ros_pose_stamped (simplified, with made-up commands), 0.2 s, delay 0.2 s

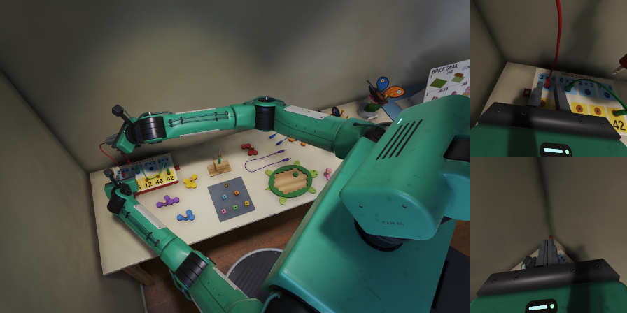R 795 59 326, 74 35 -57, 43 -90 0, 0. L 812 80 77, 69 -43 -58, -54 -84 -1, 24. Base. Camera 181 268 1108, 27 -46 -85, -80 -60 6
right_pose: {position: {x: 0.7949, y: 0.0592, z: 0.3258}, orientation: {x: -0.863, y: -0.197, z: -0.454, w: 0.101}}
right_gripper: {position: 0.0001}
left_pose: {position: {x: 0.8118, y: 0.0799, z: 0.0774}, orientation: {x: 0.854, y: -0.251, z: 0.439, w: 0.126}}
left_gripper: {position: 0.0242}
base: {forward: 0.0000, left: 0.0000, turn_left: 0.000}

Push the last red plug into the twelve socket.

right_pose: {position: {x: 0.7853, y: 0.0598, z: 0.3100}, orientation: {x: -0.863, y: -0.197, z: -0.454, w: 0.101}}
right_gripper: {position: 0.0003}
left_pose: {position: {x: 0.7505, y: 0.1163, z: 0.1288}, orientation: {x: 0.851, y: -0.262, z: 0.436, w: 0.132}}
left_gripper: {position: 0.0352}
